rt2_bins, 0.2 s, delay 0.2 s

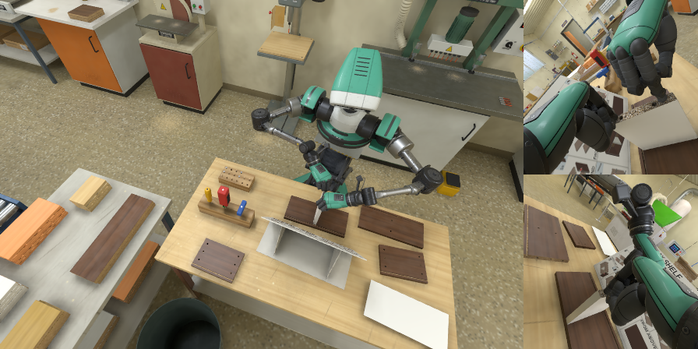R 464 77 171, 16 30 -94, 43 84 34, 0, tips 22 44 80, 17 49 124, 6 43 75, -10 40 66, -22 38 60. L 555 99 169, 13 -30 -95, -36 87 -33, 0, tips 21 -44 80, 17 -48 124, 6 -44 74, -10 -41 66, -22 -39 60. Base. Camera 1233 171 1209, -52 -30 -80, -53 85 3

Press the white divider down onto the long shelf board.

0 127 128 146 128 128 128 255 128 128 128 129 123 127 128 128 128 128 128 128 128 128 128 128 128 146 128 128 128 255 128 128 128 128 128 128 128 128 128 128 128 128 128 128 128 128 128 128
